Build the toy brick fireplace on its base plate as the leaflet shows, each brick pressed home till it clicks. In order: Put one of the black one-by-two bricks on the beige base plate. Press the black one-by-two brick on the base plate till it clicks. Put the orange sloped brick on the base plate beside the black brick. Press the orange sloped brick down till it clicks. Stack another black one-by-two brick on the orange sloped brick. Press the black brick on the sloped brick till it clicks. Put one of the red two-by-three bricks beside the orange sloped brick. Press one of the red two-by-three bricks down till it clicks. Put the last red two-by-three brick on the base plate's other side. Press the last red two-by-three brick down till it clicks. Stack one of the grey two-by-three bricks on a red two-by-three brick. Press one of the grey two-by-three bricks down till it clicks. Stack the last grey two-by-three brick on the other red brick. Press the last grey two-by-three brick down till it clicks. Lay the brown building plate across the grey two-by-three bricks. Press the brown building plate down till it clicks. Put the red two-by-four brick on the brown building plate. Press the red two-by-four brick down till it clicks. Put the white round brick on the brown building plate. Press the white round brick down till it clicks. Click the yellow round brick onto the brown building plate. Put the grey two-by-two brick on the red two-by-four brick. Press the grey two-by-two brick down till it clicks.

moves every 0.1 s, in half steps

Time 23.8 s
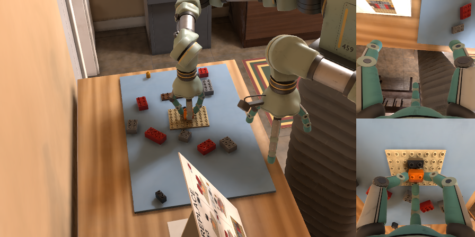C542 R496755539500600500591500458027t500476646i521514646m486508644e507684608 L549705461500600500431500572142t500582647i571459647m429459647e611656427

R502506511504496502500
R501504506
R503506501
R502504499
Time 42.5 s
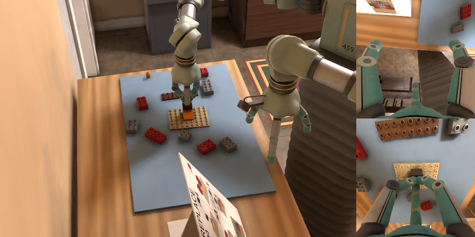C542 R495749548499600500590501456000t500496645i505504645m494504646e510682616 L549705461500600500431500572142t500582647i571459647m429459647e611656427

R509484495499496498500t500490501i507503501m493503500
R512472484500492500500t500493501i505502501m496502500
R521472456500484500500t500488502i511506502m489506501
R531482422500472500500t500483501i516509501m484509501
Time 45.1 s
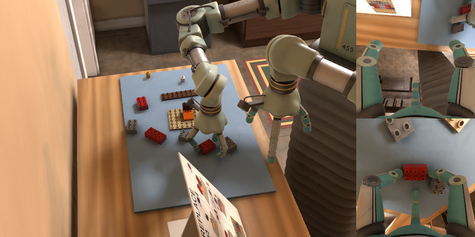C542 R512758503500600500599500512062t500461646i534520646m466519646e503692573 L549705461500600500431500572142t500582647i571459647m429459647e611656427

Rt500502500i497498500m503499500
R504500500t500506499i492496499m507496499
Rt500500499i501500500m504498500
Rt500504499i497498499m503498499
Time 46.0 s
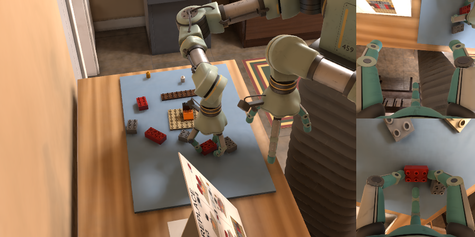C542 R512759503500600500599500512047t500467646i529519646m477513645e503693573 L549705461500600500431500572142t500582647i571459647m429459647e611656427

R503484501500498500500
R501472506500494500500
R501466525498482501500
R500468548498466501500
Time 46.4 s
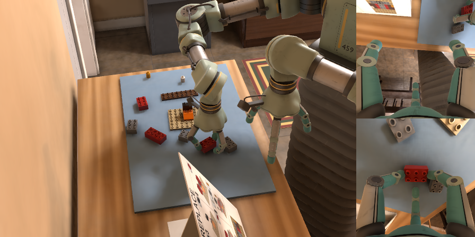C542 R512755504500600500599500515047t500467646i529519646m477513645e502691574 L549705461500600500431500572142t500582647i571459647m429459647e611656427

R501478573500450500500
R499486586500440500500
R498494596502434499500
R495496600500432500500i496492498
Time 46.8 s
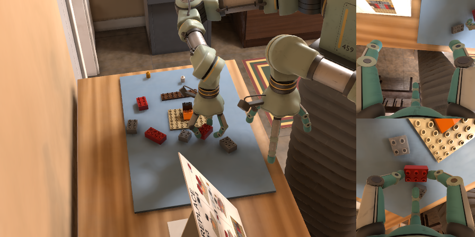C542 R511753518500600500589500546047t500467646i529519646m477513645e502686587 L549705461500600500431500572142t500582647i571459647m429459647e611656427

R498498600500430500500
R497498599500430500500
R498498593503434501500
R498500584503440501500
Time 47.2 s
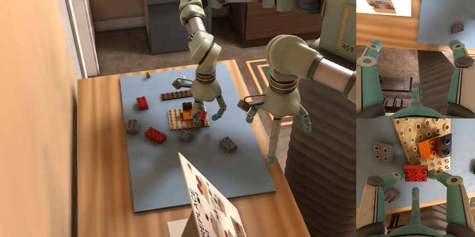C542 R510753535500600500563500578047t500467647i530518646m477513645e506682604 L549705461500600500431500572142t500582647i571459647m429459647e611656427

R500502567500452500500
R500506548500464500500
R500506528500480500500
hold
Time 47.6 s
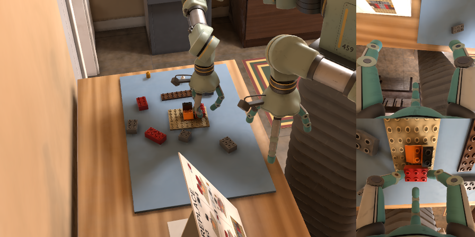C542 R509754544500600500543500591047t500467647i530518646m477513645e509680613 L549705461500600500431500572142t500582647i571459647m429459647e611656427

hold
hold
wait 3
R497496499
R493498500499500498500
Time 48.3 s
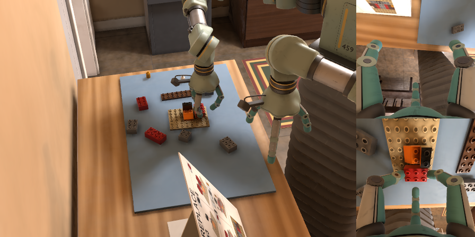C542 R509755545500600500542500591047t500467647i530518646m477513645e509680614 L549705461500600500431500572142t500582647i571459647m429459647e611656427

R493500500
R497502499
R502504499
R502504499
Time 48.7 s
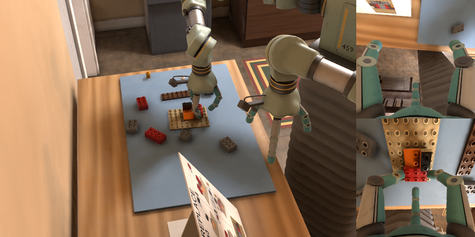C542 R507755545501600500542500591047t500467647i530518646m477513645e509681614 L549705461500600500431500572142t500582647i571459647m429459647e611656427

R503506501
R503504501
hold
hold
R503502501t500503499i498496499
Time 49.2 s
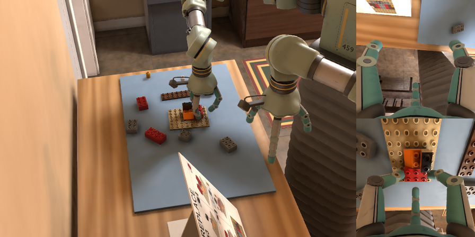C542 R507756545501600500542500591047t500467647i530518646m477513645e509681613 L549705461500600500431500572142t500582647i571459647m429459647e611656427

Rt500500501i499500500
Rt500498500i501501500m499501500
R503500501t500497500i502501500m497502500
R503496501t500496499i504501500m496502500
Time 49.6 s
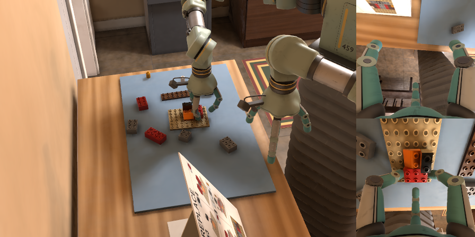C542 R507757545501600500542500591051t500464647i531519646m476514645e509681613 L549705461500600500431500572142t500582647i571459647m429459647e611656427

R503492501t500494500i506503501m491505501
R504482500t500496500i504502500m491505501
R503472498i502501500m492504501
R503464498m495503501
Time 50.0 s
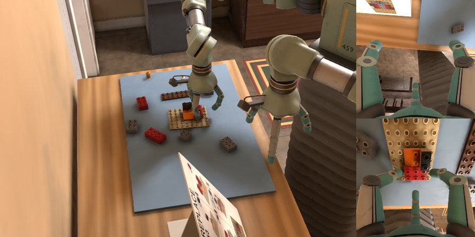C542 R508754545501600500542500591064t500459647i535521646m467519646e509680614 L549705461500600500431500572142t500582647i571459647m429459647e611656427

R502462499500502500500t500504500i497498500m503498500
R498472501500518500500t500512500i490494500m510494500
R492484502501538502500t500512500
R488496503501554502500t500512500i490494500m510494500
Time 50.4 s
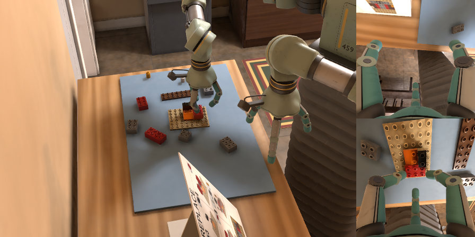C542 R507750545500600500553500585044t500470647i527516646m474515646e509679614 L549705461500600500431500572142t500582647i571459647m429459647e611656427

R487498501501560502500t500512500i490494500m510494500
R487498501500560500500t500512500i490494500m510494500
R488498500500556500500t500512500i490494500m510494500e497496495
R494500501500538500500t500505500i490494500m506497500e498498497
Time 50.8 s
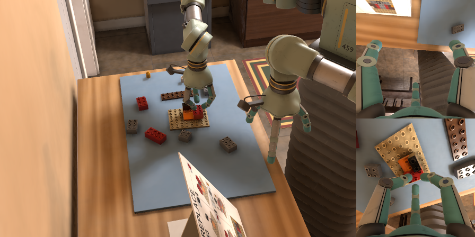C542 R504750545500600500579500562018t500485647i516510647m485508647e509680614 L549705461500600500431500572142t500582647i571459647m429459647e611656427

R497500499t500505500i496497500m505498500
Ri496497500m504498500
Rt500505498i496497498m505497498
R503498501501500502500t500511494i487492492m513492492
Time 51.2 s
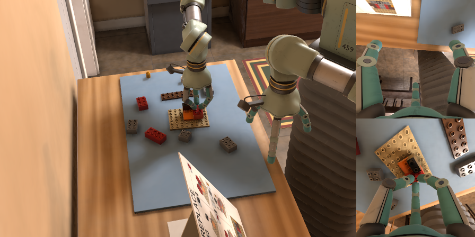C542 R503751545500600500581500558006t500489646i510506646m491505646e509679614 L549705461500600500431500572142t500582647i571459647m429459647e611656427

Rt500501500i499499500m501500500
Rt500497502
Rt500500502i501501502m499500502
R504500500t500503501i498499501m502498501
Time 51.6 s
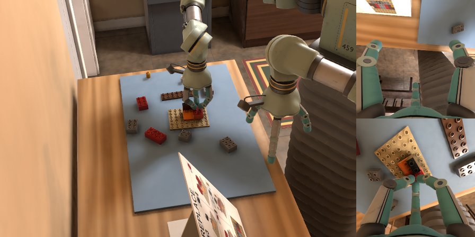C542 R503751545500600500582500558004t500490647i509505646m492505646e509679614 L549705461500600500431500572142t500582647i571459647m429459647e611656427

R503504501t500505500i497498500
R503510501t500505500i496498500m504498500
R503514501i496498500m504498500
R503518501t500504498i495498498m505497498
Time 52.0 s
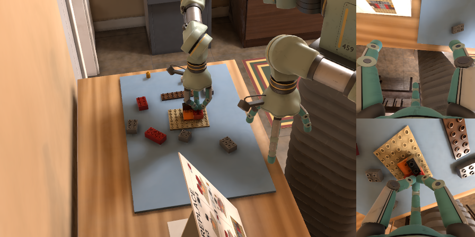C542 R503752545499600500582501558000t500494648i507505648m494505647e509680614 L549705461500600500431500572142t500582647i571459647m429459647e611656427

R504526502t500515492i482490488m518489488
R502534503t500524483i471483475m529483475
R502536503t500529479i466480468m533480468
R503536505t500527480
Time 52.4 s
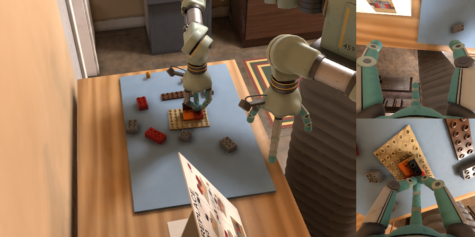C542 R503753544498600499582502558000t500497645i506504647m497506645e509681614 L550705461500600500431500572142t500582647i571459647m429459647e610656427

Ri467480469m531479470
R506534506t500525482
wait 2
R507518508
R505500509
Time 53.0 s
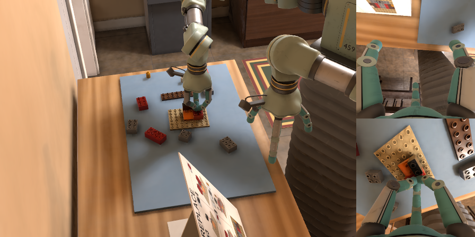C542 R503753544498600499581502558000t500497645i506504647m497505645e509681613 L550705461500600500431500572142t500582647i571459647m429459647e610656428

R499476510502492496500
R488452511501484497500t500525482m530479471
R468446512500464500500t500512490i480488482m518487483
R452458516500448500500t500484500i508504497m490503498
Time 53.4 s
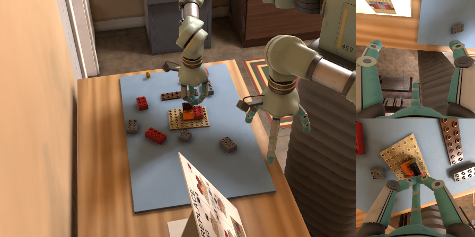C542 R499747546500600500574500568000t500494645i506503646m495504645e510678615 L549705461500600500431500572142t500582647i571459647m429459647e611656427

R438480520501432502500t500465501i528516500m474513501
R429492520500426500500t500468502i530518502m468518502
R424498521500422500500t500475501
R422500522500422500500
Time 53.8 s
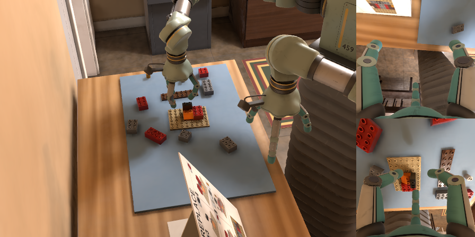C542 R487746549500600500538500592063t500460647i534519647m466520647e510676616 L549705461500600500431500572142t500582647i571459647m429459647e611656427

R425502522501422502500
R425500522499422503500t500499500
R427498521499422503500i501501500
R425500522500422500500
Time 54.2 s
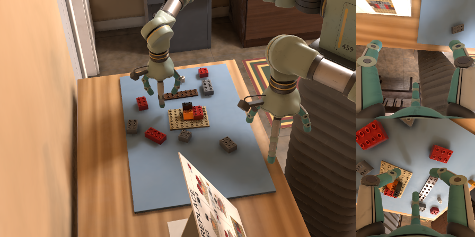C542 R474747553500600500494500600069t500457647i537521647m463522646e509676614 L549705461500600500431500572142t500582647i571459647m429459647e611656427

R428502523500422500500
R425502522501422502500
R427502521501424502500
R431506521501428502500
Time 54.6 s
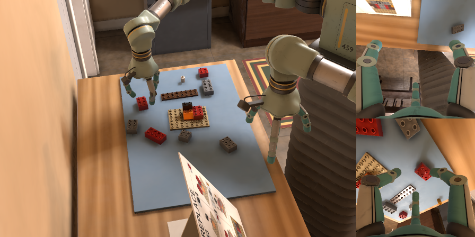C542 R460748557500600500450500587069t500457647i537521647m463522646e507675610 L549705461500600500431500572142t500582647i571459647m429459647e611656427

R445512516500440500500
R460518514501454502500
R479514508499472503500
hold
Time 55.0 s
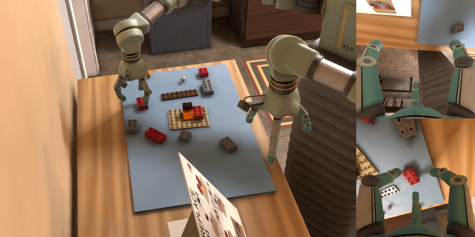C542 R453751559500600500430500571069t500457647i537521647m463522646e505676605 L549705461500600500431500572142t500582647i571459647m429459647e611656427

R500498500
R502496499500500500500
hold
hold
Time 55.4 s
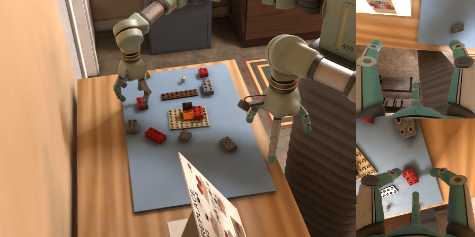C542 R453751559500600500430500571069t500457647i537521647m463522646e505677605 L549705461500600500431500572142t500582647i571459647m429459647e611656427

R504496500
hold
hold
hold
R503508501
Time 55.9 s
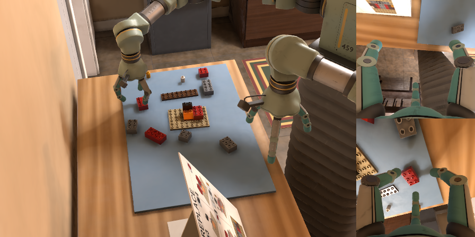C542 R453751559500600500430500571069t500457647i537521647m463522646e505676605 L549705461500600500431500572142t500582647i571459647m429459647e611656427

R503522501e497504488
R503534501
R503534501t500504500i497498500m503498500
R503524501t500504499i496498499m504498499
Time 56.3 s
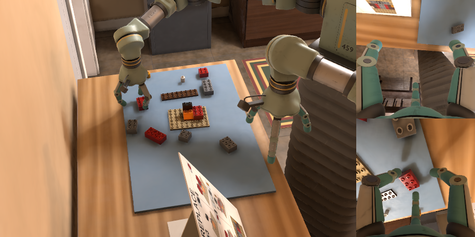C542 R453757559500600500430500571067t500459647i536521647m464521646e505678604 L549705461500600500431500572142t500582647i571459647m429459647e611656427

R504514502t500503500i497498500m502498500
Rt500505500i492495500m508495500
R504500500i496498500m508495500
Rt500505500i496498500m504498500
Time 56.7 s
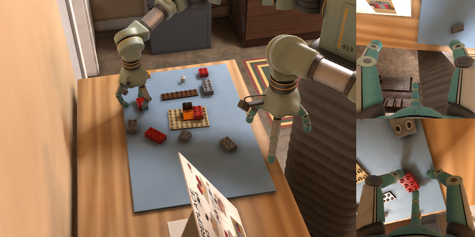C542 R453758559500600500430500571054t500464647i530517646m471517646e505679603 L549705461500600500431500572142t500582647i571459647m429459647e611656427

Rt500501500i499500500
Rt500504499i495497499m503497499
Rt500506498i493496498m506495498
hold
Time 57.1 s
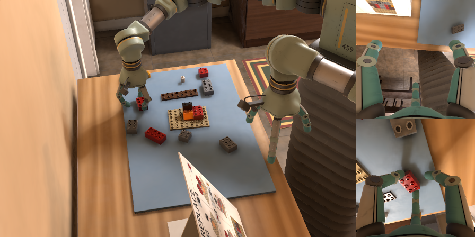C542 R453758559500600500430500571049t500465646i525514645m471518646e505679603 L549705461500600500431500572142t500582647i571459647m429459647e611656427

Rt500506499i495497499m507495498
Rm506494498
R504494500i499499500
R506480499
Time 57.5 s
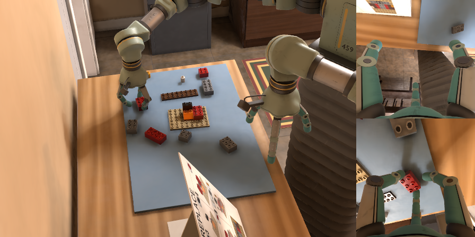C542 R453758559500600500430500571045t500466646i521512645m472518646e505679603 L549705461500600500431500572142t500582647i571459647m429459647e611656427

R513468495500502500500
R534464483500506500500
R560470468500510500500
R589480451500514500500m505492499
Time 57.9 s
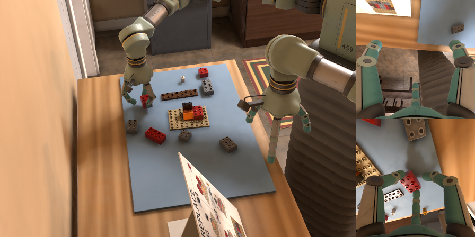C542 R459754556500600500432500573045t500466647i522512645m472518646e506676606 L549705461500600500431500572142t500582647i571459647m429459647e611656427

R607488441500516500500
R612496438500518500500
R605500442500516500500
R582504455500512500500
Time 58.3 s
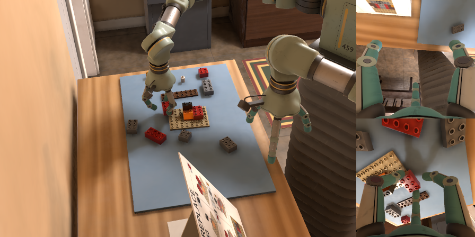C542 R477753546499600500440499580046t500466647i522512645m472518647e506676608 L549705461500600500431500572142t500582647i571459647m429459647e611656427

R560506468500508500500
R534506483499506498500
hold
hold
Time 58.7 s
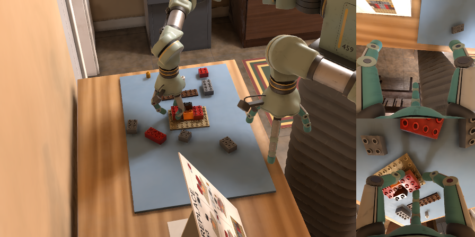C542 R482755543500600500442500582046t500466647i522512645m472518647e506677607 L549705461500600500431500572142t500582647i571459647m429459647e611656427

hold
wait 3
R509496499501502502500
R513496499504504502500
R513500499
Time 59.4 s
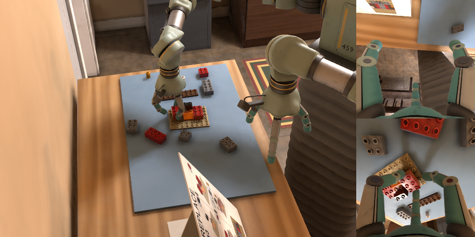C542 R483754543500600500443499582046t500466647i522512645m472518647e506677607 L549705461500600500431500572142t500582647i571459647m429459647e611656427

R509502499m504492498
R504504500
R503504501
R503504501
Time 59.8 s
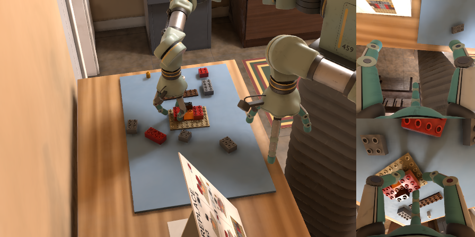C542 R484756543499600502444498583046t500465647i522512645m471517647e506678607 L549705461500600500431500572142t500582647i571459647m429459647e611656427

R503504501
hold
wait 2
R503502501t500504499m504494498
Rt500501500m501498500
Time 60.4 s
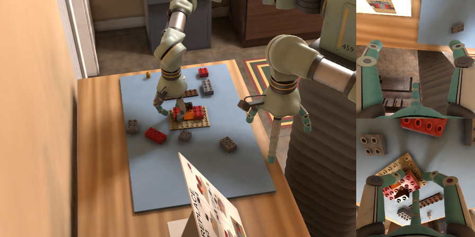C542 R484756543499600501444499583046t500465647i522512645m471517647e506678606 L549705461500600500431500572142t500582647i571459647m429459647e611656427

Rt500499500m499500500
R503500501t500498500i502501500m498501500
R503498501t500497500i504502500m497501500
R503494501t500496500i505503500m496502500
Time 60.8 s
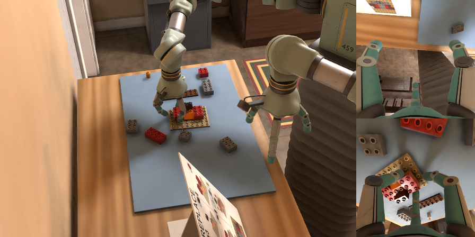C542 R484757543499600502444498583050t500463647i523513645m469518647e506678606 L549705461500600500431500572142t500582647i571459647m429459647e611656427

R504482500t500494500i510506501m495502500
R504470500t500497500i510506502
R503462498
R503462501500498500500t500505500i497498501m504498500
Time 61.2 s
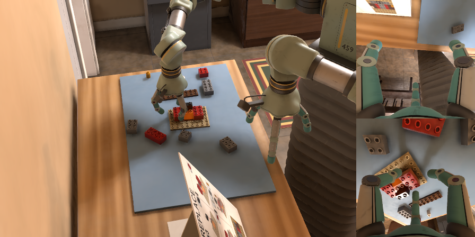C542 R484753543499600501444498583064t500459647i533519646m465520647e506677607 L549705461500600500431500572142t500582647i571459647m429459647e611656427

R507474500500482500500t500512500i490494500m510494500
R513486502500464500500t500512500m510494500
R517496502499446498500t500513500i489494500m511494500
R518498503499440498500t500513500i490494500m511494500
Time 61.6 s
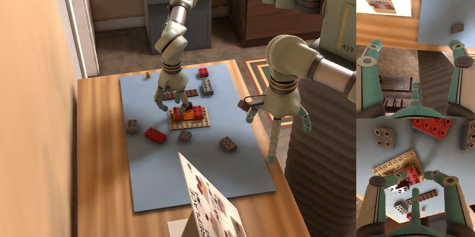C542 R485750543499600501431499572040t500472647i523513647m475514647e506675608 L549705461500600500431500572142t500582647i571459647m429459647e611656427

R518498503499440498500t500513500i490494500m511494500
R517498502497444499500t500513500i490494500m511494500
R514498501498462501500t500504498i495497498m505497498
R509500499500480500500t500512494i484491491m516491491
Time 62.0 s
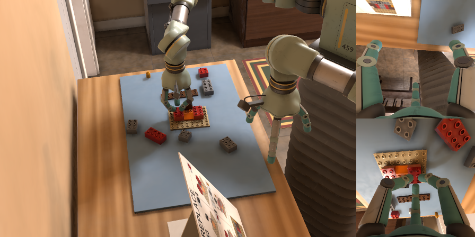C542 R488751543500600500411500546013t500486647i512507647m487508647e507675609 L549705461500600500431500572142t500582647i571459647m429459647e611656427

Rt500502499i497499499m503498499
Rt500511495i487493493m513492493
Rt500511495i487493492m513492492
R503496501t500498502i504502503m497502503
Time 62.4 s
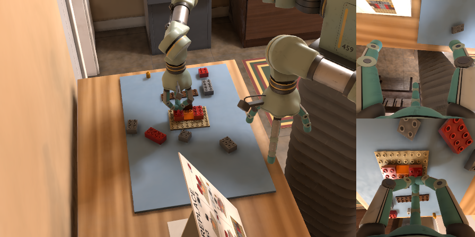C542 R488751543500600500410500543000t500492643i506503643m494503643e507675609 L549705461500600500431500572142t500582647i571459647m429459647e611656427

Rt500497502i502502502m498502502
Rt500497502i504503503m497502503
Rt500502499i496498498m503498498
R503498501t500503501i498499501m502499501
R503502501
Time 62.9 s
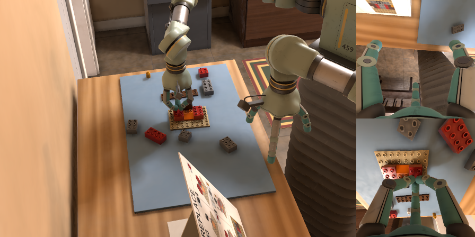C542 R488751543500600500410500544001t500491645i507504645m492504645e507675609 L549705461500600500431500572142t500582647i571459647m429459647e611656427

R503508501t500503501
R503512501t500505500i497498500m504498500
R503516501t500504498i496497498m504497498
R503520501t500513492i483489488m517490488
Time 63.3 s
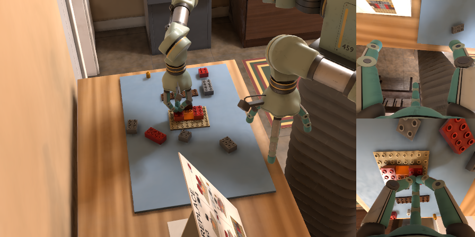C542 R488752543500600500410500544000t500493647i506505647m493505647e507676609 L549705461500600500431500572142t500582647i571459647m429459647e611656427

R503530501t500523484i472483476m529483475
R501536502t500527481i468480470m533481469
R502534503i469480471
Rm532481470
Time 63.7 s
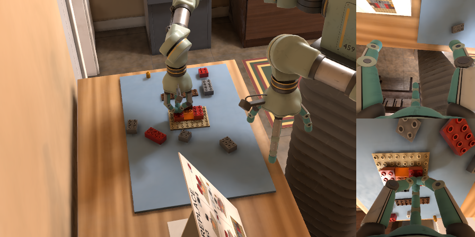C542 R488754543499600499410500544000t500496644i504505645m494504646e507676609 L550705461500600500431500572142t500582647i571459647m429459647e610656427

hold
hold
hold
hold
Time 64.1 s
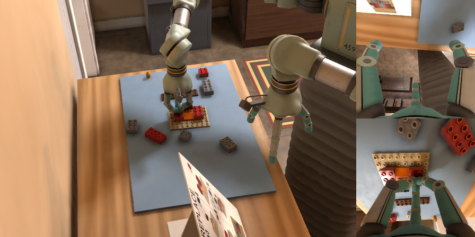C542 R488754543499600499410499544000t500496644i504505645m494504646e507677608 L550705461500600500431500572142t500582647i571459647m429459647e610656428

R501518506i470480472
R503500505
R504472502502502499500
R511444498500506500500
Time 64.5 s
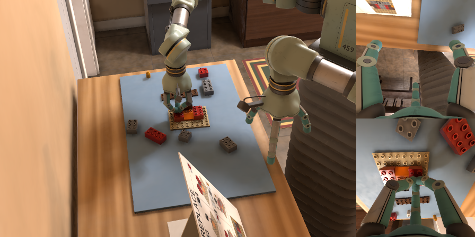C542 R488752543500600500410500544000t500495645i504504645m494504646e507676608 L549705461500600500431500572142t500582647i571459647m429459647e610656428

R532436479498522501500
R560448460500538500500t500525483i470481472m531481471
R584476438500556500500t500511491i482488484m519489483
R595494424500568500500t500484500i510504499m492504498e478508434
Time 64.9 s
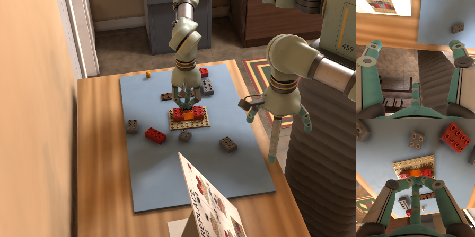C542 R497745536500600500423500564000t500494645i505504645m494503645e506674606 L550705461500600500431500572142t500582647i571459647m429459647e611656427

R603506418500574500500t500469502i530516502m471516501
R604508417500578500500t500465502i531518502m469518502
R605510418500578500500i525514502
R605510421500576500500
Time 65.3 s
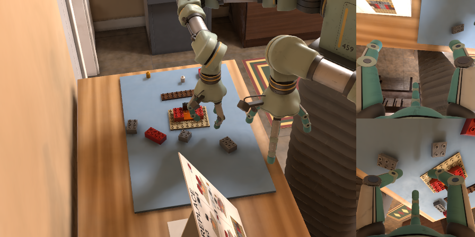C542 R515747522499600500458499591064t500459647i534520647m465520647e502677592 L549705461500600500431500572142t500582647i571459647m429459647e611656427

R595510429500568500500m496503500
R582512439500560500500
R562516455499544498500
R542520469497532499500
